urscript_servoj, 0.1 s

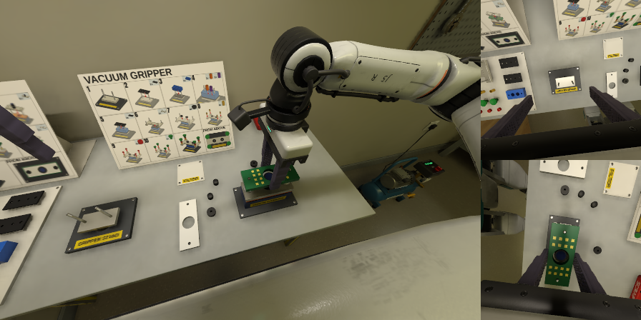R joints 92 43 -80 125 -82 99 -7, 347 -147 948, 0 0 -100, 100 -1 0, 55. L joints 126 63 -99 103 112 -109 43, 401 331 1083, 0 0 -100, 0 -100 0, 128. Torso joints 323. Base. Head -14 51. Camera 144 -19 1286, 61 -15 -78, -24 -97 0
servoj([1.6045, 0.7521, -1.3931, 2.1817, -1.4325, 1.7214, -0.1222]) # right
rq_move(145) # right
servoj([2.2013, 1.0958, -1.7284, 1.7989, 1.9504, -1.8964, 0.7432]) # left
rq_move(0) # left
set_torso([0.323])
set_base([0.000, 0.000, 0.0000])
set_head([-0.2467, 0.8897])

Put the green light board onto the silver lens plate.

servoj([1.5757, 0.7564, -1.4121, 2.1916, -1.4721, 1.7007, -0.1230]) # right
rq_move(165) # right
set_base([0.000, 0.000, -0.0001])
set_head([-0.2470, 0.8870])
